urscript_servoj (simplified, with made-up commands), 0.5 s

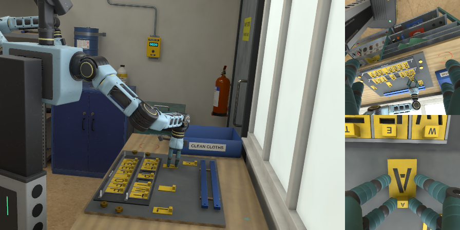R joints 3 53 -8 82 58 -84 -26, 395 -462 34, -4 9 -100, 91 41 0, 30, tips 19 -23 131, 19 23 131, -19 14 129, -19 -14 129. L joints 149 66 -114 132 -44 80 64, 302 140 445, -1 -34 -94, 100 0 -1, 112, tips 19 66 131, 19 -66 131, -19 -66 131, -19 66 131. Torso joints 845. Base. Camera -1061 -1124 652, 88 41 -23, 44 -90 7
right: servoj([0.0440, 0.9176, -0.1377, 1.4358, 1.0166, -1.4687, -0.4526])
right: rq_move(186)
right: set_thumb([0.019, -0.023, 0.131])
right: set_index([0.019, 0.023, 0.131])
right: set_middle([-0.019, 0.014, 0.129])
right: set_ring([-0.019, -0.014, 0.129])
left: servoj([2.6022, 1.1464, -1.9928, 2.3122, -0.7634, 1.3911, 1.1135])
left: rq_move(0)
left: set_thumb([0.019, 0.066, 0.131])
left: set_index([0.019, -0.066, 0.131])
left: set_middle([-0.019, -0.066, 0.131])
left: set_ring([-0.019, 0.066, 0.131])
set_torso([0.845])
set_base([0.000, 0.000, 0.0000])

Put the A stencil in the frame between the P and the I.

right: servoj([-0.2168, 1.0221, 0.0540, 1.6643, 1.1079, -1.4860, -0.3694])
right: set_index([0.019, 0.024, 0.132])
right: set_middle([-0.019, 0.001, 0.124])
right: set_ring([-0.019, -0.001, 0.124])
left: servoj([2.6043, 1.1479, -1.9914, 2.3145, -0.7617, 1.3923, 1.1155])
